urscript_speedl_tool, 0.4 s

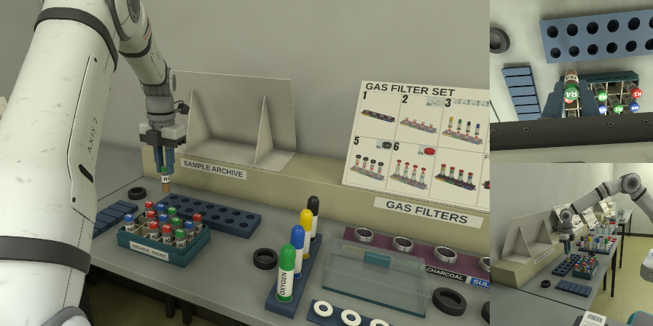R -202 333 780, 0 100 1, 91 0 -41, 21. Camera 486, 1 37 93, 100 -3 0

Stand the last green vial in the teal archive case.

speedl(in_tool([-0.188, -0.019, -0.007, 0.00, 0.00, 0.00]), a=5)
rq_move(255)
